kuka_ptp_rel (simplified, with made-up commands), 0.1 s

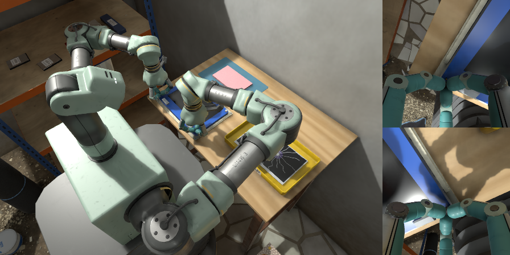R joints 94 0 -93 112 -120 103 50, 332 85 848, 1 0 -100, -87 -50 -1, 4, tips 0 -10 132, 9 5 132, -9 5 132. L joints 90 74 -89 136 -126 111 -3, 329 327 849, 0 0 -100, 87 -49 0, 4, tips 0 10 132, 9 -5 131, -9 -5 132. Torso joints 258. Base. Camera 32 -373 1644, 30 49 -82, 79 -61 -8

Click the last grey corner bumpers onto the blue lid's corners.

R: PTP_REL {A1 -0.07, A2 -0.06, A3 -0.04, A4 0.03, A5 -0.08, A6 -0.03, A7 0.11}
R: GRIP(0.0)
L: PTP_REL {A1 -0.23, A2 -0.03, A3 -0.10, A4 -0.05, A5 -0.15, A6 -0.24, A7 0.10}
L: GRIP(0.0)
